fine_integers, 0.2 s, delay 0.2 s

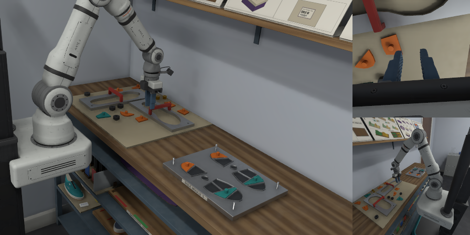R 501 17 99, 0 0 -100, -8 -100 0, 28. Base. Camera -442 -1271 763, 59 69 -41, 78 -62 9
50075,1743,9920,31354,-1181,-12,2822,0,0,0

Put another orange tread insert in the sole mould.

49383,6592,5765,31397,2214,-100,2822,4,0,1
